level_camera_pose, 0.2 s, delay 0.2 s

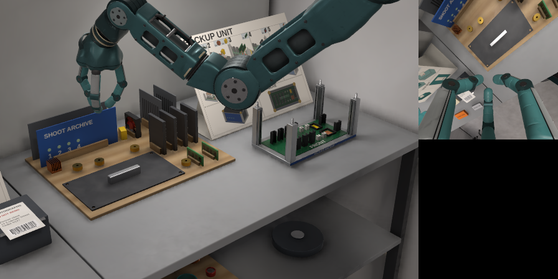R -244 553 1239, -10 99 5, 83 11 -54, 22, tips 0 -19 152, 17 10 152, -17 10 152. Base. Camera 816, 0 46 89, 100 1 0
R439638560490599505583511446022t500500500i500500500m500500500 B500500500

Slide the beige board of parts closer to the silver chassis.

R437629584480597511573522435022i500501500m500501500
